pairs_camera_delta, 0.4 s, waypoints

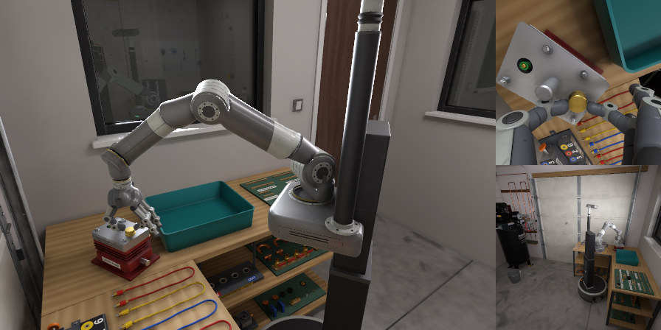R -434 236 1044, 0 94 35, 100 -2 7, 28, tips 0 -28 159, 30 98 175, 0 23 160, -30 102 174. Base. Camera 753, 0 -94 -35

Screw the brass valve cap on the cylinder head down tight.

position x=+0 y=+0 z=+1 rotation rx=+0.1 ry=-39.7 rz=-15.0 grip=+6 thumb thumb_x=+0 thumb_y=-3 thumb_z=+0 index index_x=+0 index_y=+6 index_z=-4 middle middle_x=+0 middle_y=+3 middle_z=+0 ring ring_x=+0 ring_y=+5 ring_z=-3 | base forward=+0 left=+0 turn_left=+0.0
